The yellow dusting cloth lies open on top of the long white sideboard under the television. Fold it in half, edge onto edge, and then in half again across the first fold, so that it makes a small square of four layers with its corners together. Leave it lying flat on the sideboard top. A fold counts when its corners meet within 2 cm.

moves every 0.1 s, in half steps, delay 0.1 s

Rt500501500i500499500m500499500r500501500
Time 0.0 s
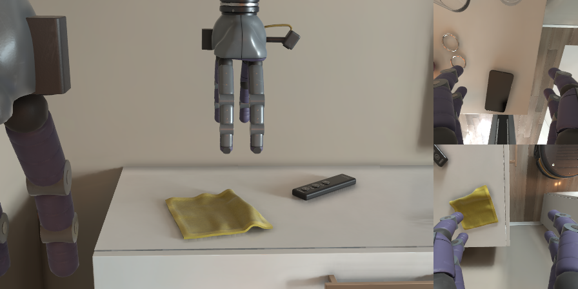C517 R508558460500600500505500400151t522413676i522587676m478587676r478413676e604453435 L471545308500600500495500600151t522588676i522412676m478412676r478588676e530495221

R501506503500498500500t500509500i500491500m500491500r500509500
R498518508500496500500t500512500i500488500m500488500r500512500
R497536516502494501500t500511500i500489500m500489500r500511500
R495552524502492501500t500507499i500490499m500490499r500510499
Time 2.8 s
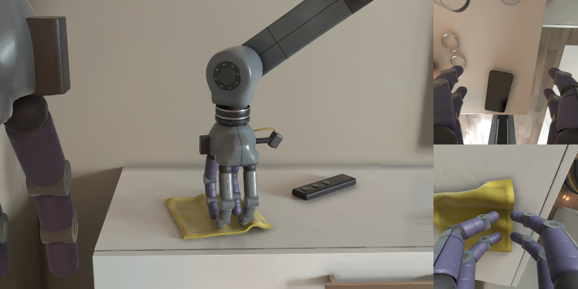C517 R506605477499600505529505404022t522478676i522520675m478520675r478480675e591478450 L470545308500600500495500600151t522588676i522412676m478412676r478588676e530495221

R500520500
R501518498
R500510500
L500500500
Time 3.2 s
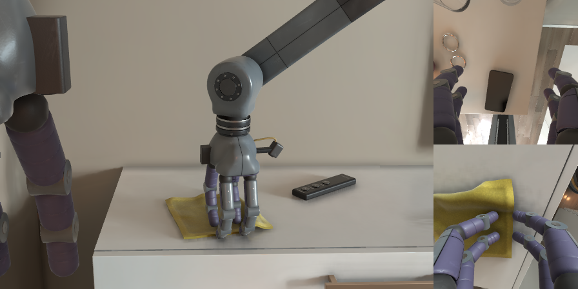C517 R506609477498600505528506404025t522478676i522522675m478522675r478478676e591481451 L471545308500600500495500600151t522588676i522412676m478412676r478588676e530495221

hold
Ri500501501m500501501
Rt500505500i500496500m500496500r500504500
R499506502
R500504504t500505500i500496500m500496500r500504500
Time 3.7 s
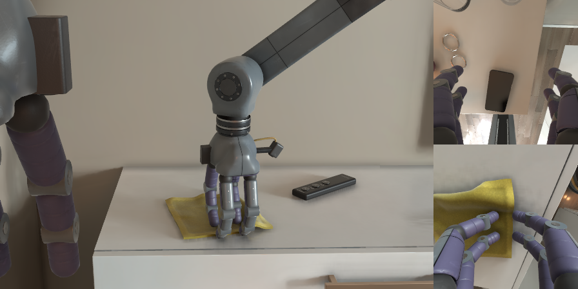C517 R506609477498600505528505404022t522480676i522521676m478520676r478479676e591481451 L471545308500600500495500600151t522588676i522412676m478412676r478588676e530495221

Rt500505500i500496500m500496500r500504500
R501504503t500505500i500496500m500496500r500504500
R501504503t500505500i500496500m500496500
R499504502t500505500i500496500m500496500r500504500
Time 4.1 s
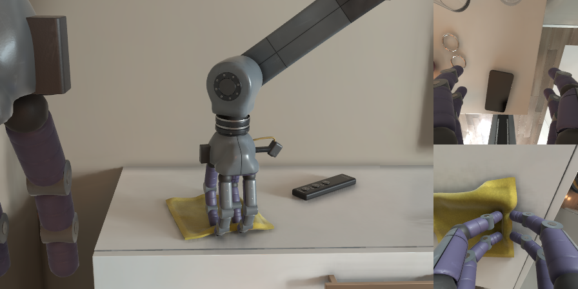C517 R506609478498600506528506404011t522486676i522516676m478516676r478484675e591481451 L471545308500600500495500600151t522588676i522412676m478412676r478588676e530495221

R499504502t500505500i500496500m500496500
R501504503t500505500i500495500m500495500r500504501
R501504503t500500499i500494500m500495500
R501506503i500493499m500494499r500505500
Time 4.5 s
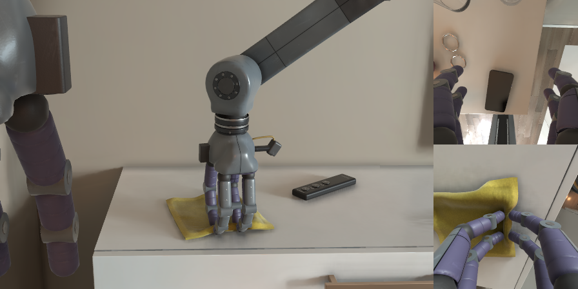C517 R506608479498600505528506404004t522490676i522514677m478514677r478487676e590482451 L471545308500600500495500600151t522588676i522412676m478412676r478588676e530495221

Rt500498500i500493499m500492499r500506499
Ri500493499m500497498r500502499
Rm500497498
R501504503i500493499
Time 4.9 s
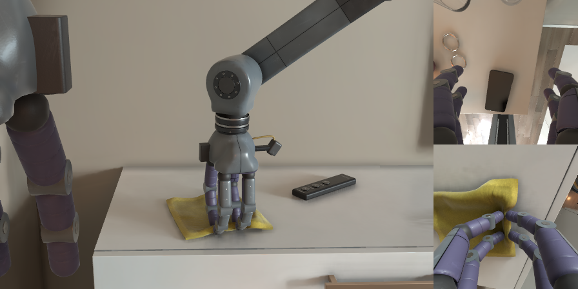C517 R506608479498600505529505404003t522487676i522509677m478514677r478487677e591482451 L471545308500600500495500600151t522588676i522412676m478412676r478588676e530495221

R500490504t500506498i500490496m500489496r500509497
R498472508498500499500t500517492i500476487m500474488r500524489
R498446510496500498500t500526486i500463476m500461478r500537479
R497426512496500498500t500529484i500460473m500460475r500538476
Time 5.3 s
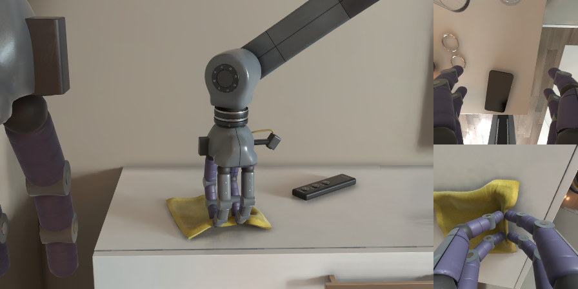C517 R506604480499600504528504404000t522488676i522507677m478511676r478490675e591481451 L470545308500600500495500600151t522588676i522412676m478412676r478588676e530495221

R494416517496500498500
R492412525496500498500m500462476r500537477
R489416537496500498500
R486424549496500498500
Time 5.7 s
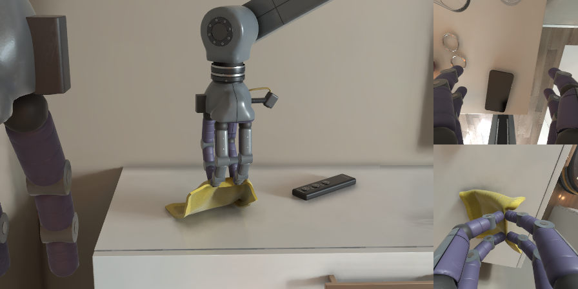C517 R504585485499600502529502404000t522488676i522507677m478510676r478490675e594475449 L471545308500600500495500600151t522588676i522412676m478412676r478588676e530495221

R482436560
R478446569
R477452576
R477458576
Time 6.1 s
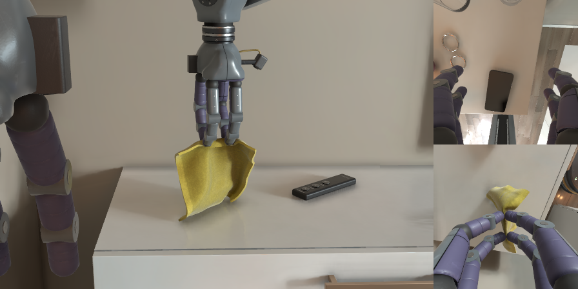C517 R500571499500600500529500404000t522488676i522507677m478510676r478490675e591477449 L471545308500600500495500600151t522588676i522412676m478412676r478588676e530495221

R478462569
R481468559
R486476544
R490482531
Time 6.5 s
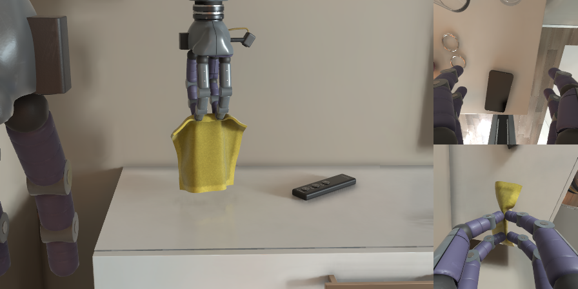C517 R495564514500600499529499404000t522488676i522507677m478510676r478490675e580483449 L471545308500600500495500600151t522588676i522412676m478412676r478588676e530495221

R494490517
hold
hold
hold
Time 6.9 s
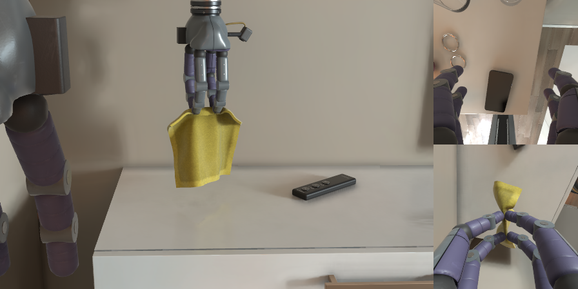C517 R494562517500600500529500404000t522488676i522507677m478510676r478490675e576485449 L471545308500600500495500600151t522588676i522412676m478412676r478588676e530495221

hold
hold
hold
hold
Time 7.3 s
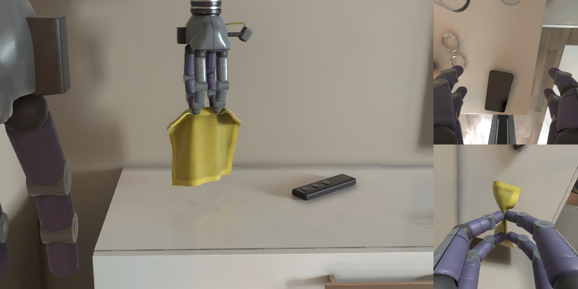C517 R494562517500600500529500404000t522488676i522507677m478510676r478490675e576485449 L471545308500600500495500600151t522588676i522412676m478412676r478588676e530495221

hold
hold
hold
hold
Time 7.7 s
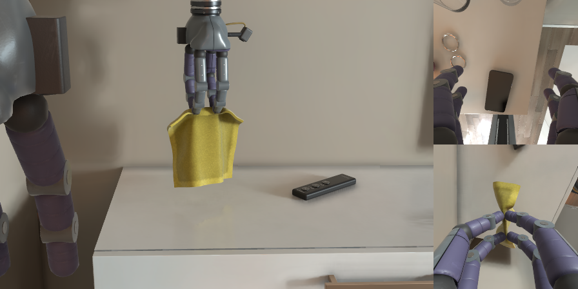C517 R494562517500600500529500404000t522488676i522507677m478510676r478490675e576485449 L471545308500600500495500600151t522588676i522412676m478412676r478588676e530495221

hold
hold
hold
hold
